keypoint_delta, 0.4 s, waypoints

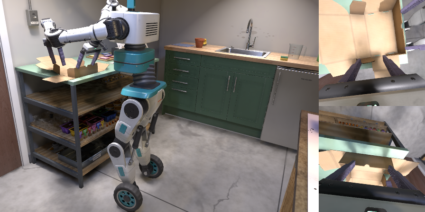R -485 377 1654, -42 88 23, -48 -1 -87, 128. L -661 369 1641, 12 98 16, 87 -3 -48, 84. Base. Camera 1307, 2 37 93, 100 -5 0

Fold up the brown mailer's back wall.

R497506502507502502501503496 L533506475502498509510499506 B500500500
